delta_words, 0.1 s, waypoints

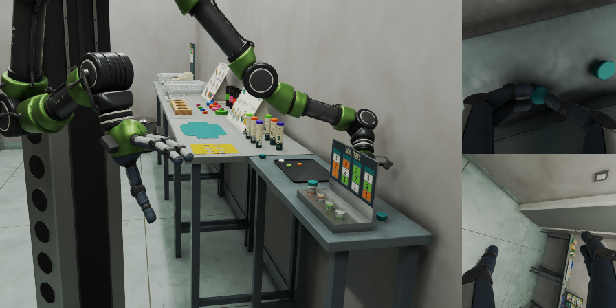R -107 254 731, 65 54 -54, 42 -84 -34, 126, tips 0 -75 146, 12 74 147, -12 74 147. L 393 470 1261, -1 99 -13, -12 -13 -98, 16, tips 0 17 130, 12 -17 131, -12 -17 131. Base. Camera 484, 1 26 97, 100 -3 0

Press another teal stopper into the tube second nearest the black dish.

R right 0 tipaway 0i500500500m500500500 L up 1 tipaway 0 close 15t500489493i500509495m500508495 B500500500
